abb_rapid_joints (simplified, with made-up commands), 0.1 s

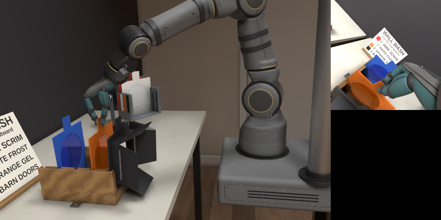R joints 10 5 43 108 -34 40 52, 467 195 194, 0 0 -100, 100 1 0, 0, tips 13 33 104, 18 44 106, 3 45 104. Torso joints 468. Base. Camera 117 882 413, 24 -94 -26, -97 -23 -6
MoveAbsJ [10.5,4.9,42.9,108.4,-34.1,40.0,52.2], v10, fine, tool0;
g_MoveTo 0.0;
Set_thumb [12.7,33.3,104.5];
Set_index [18.1,43.9,105.8];
Set_middle [3.4,45.2,104.4];
Set_torso [467.7];
Set_base [0.0,0.0,0.0];

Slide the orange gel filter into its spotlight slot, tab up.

MoveAbsJ [10.6,4.8,43.0,108.0,-33.6,40.4,51.6], v20, fine, tool0;
Set_thumb [13.7,45.2,100.1];
Set_index [17.1,34.9,102.0];
Set_middle [3.5,43.3,103.3];
Set_base [0.1,-0.1,0.0];
